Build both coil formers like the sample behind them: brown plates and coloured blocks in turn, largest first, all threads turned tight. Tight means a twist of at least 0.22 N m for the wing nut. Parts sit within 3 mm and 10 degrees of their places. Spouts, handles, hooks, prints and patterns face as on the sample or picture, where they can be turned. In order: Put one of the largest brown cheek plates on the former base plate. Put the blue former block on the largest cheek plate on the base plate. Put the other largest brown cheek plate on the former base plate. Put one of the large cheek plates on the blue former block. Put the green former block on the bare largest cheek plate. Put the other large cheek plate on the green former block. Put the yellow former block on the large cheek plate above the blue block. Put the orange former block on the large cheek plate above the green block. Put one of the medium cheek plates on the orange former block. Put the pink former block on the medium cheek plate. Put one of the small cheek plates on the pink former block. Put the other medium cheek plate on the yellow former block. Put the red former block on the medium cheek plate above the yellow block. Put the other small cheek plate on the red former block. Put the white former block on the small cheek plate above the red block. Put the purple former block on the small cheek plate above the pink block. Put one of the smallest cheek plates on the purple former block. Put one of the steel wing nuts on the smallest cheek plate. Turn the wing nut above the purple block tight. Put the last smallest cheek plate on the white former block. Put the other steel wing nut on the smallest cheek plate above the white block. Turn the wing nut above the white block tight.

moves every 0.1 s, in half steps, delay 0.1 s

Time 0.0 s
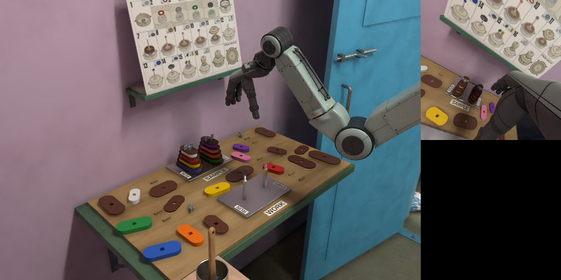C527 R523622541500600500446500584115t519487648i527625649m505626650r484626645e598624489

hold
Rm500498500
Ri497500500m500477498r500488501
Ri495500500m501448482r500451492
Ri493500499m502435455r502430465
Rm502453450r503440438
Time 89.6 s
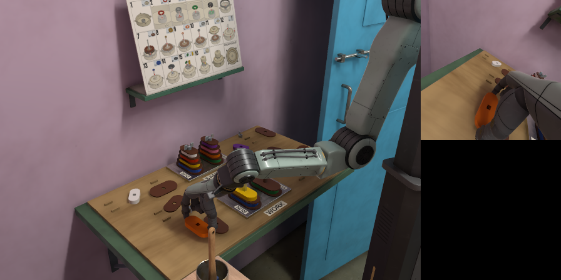C527 R490680472492599493432500573059t519502649i520608650m508552581r487548573e596631489

R569482543501500499500
R560488538m500501497r500501497
R546492527
R530496518
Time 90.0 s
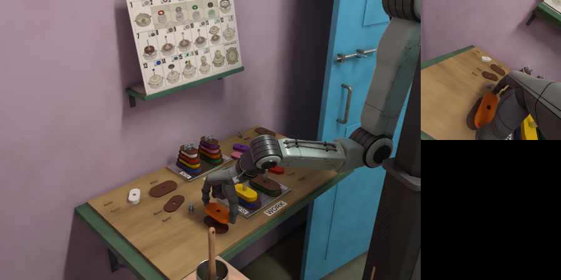C527 R504677481492599493432499573059t519502649i520608650m508553577r487550569e611634495

R514498508m500501499r500501498
hold
hold
hold
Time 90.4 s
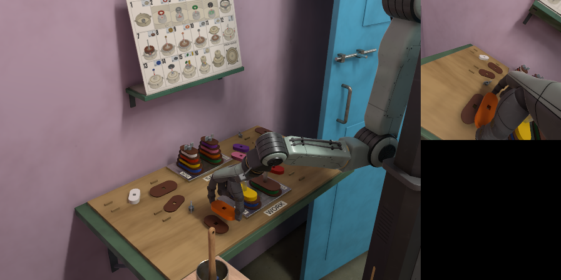C527 R507676483492599493432499573060t519502649i520608650m508554576r487551567e615635497

hold
B504500500
B515500500
B528500500
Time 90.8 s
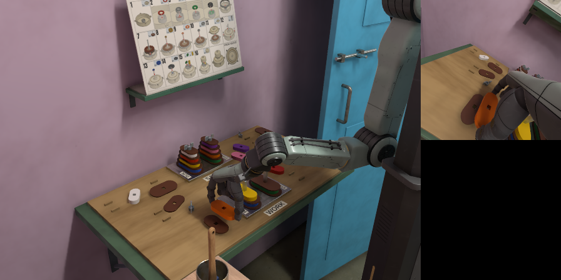C527 R507676483492599494432499573060t519502649i520608650m508554576r487551567e614635497

R497500509 B536500499
B535500499
R500500503 B526500499
B512500499
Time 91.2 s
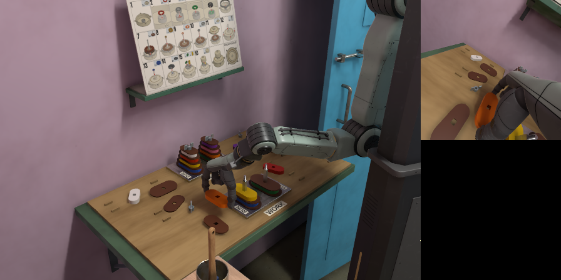C527 R502676499492599493432500573060t519502649i520608650m508554576r487551567e610635511

hold
hold
hold
hold
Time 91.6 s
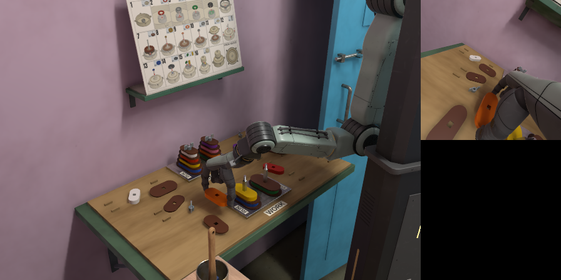C527 R502676499492599494432499573060t519502649i520608650m508554576r487551567e610635514

hold
hold
hold
R501482499
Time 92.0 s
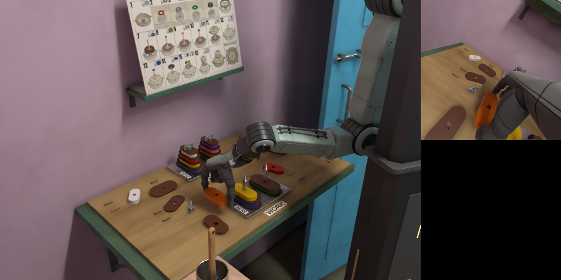C527 R502676500492599493432500573060t519502649i520608650m508554576r487551567e610635514

R504464504
R514446511
R529436519
R550438528
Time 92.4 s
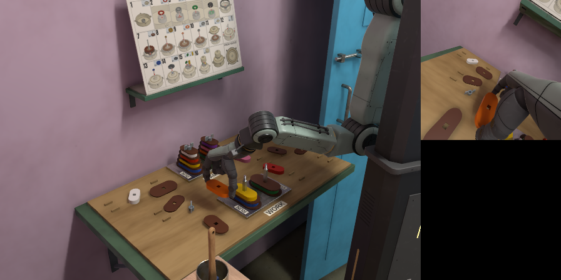C527 R504667501492599493432499573060t519502649i520608650m508554576r487551567e610635514

R568450539
R579466547500502500500
R583482551
R585492553
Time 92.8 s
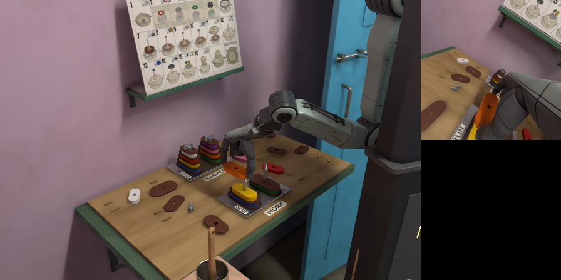C527 R519657510491599493432499574060t519502649i520608650m508554576r487551567e621635518

R583498551500502497500
R576500545
R566502538500502500500
R547506528
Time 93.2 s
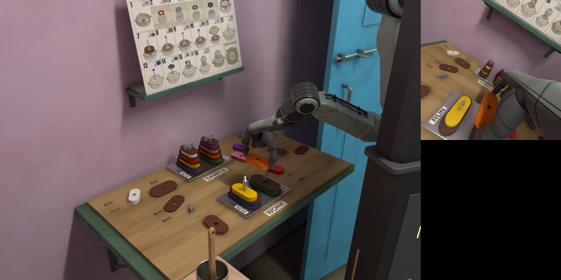C527 R537657521492599493433500574060t519502649i520608650m508554576r487551567e641632522

R530506520
R514504508
hold
R500500500
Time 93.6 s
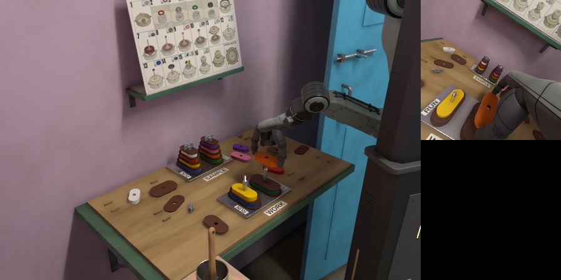C527 R543658524492599493433500574060t519502649i520608650m508554576r487551567e651629522

hold
hold
R500506503
R497514506
R499518504500500497500
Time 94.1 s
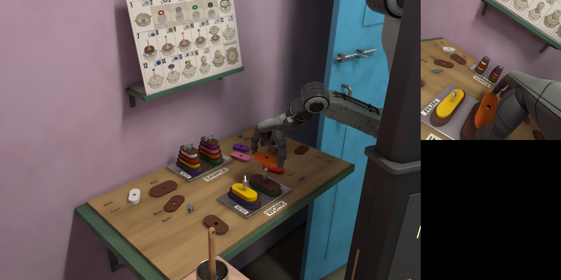C527 R543658524492599493433500575060t519502649i520608650m508554576r487551567e651629522

R500520500
R500526500
R500534500
R500548500
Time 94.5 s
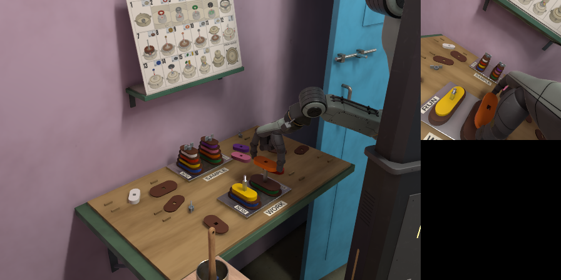C527 R542663525493600493433501575060t519502649i520608650m508554576r487551567e652629522

R500558500
R500552500
R500538500
R501524501
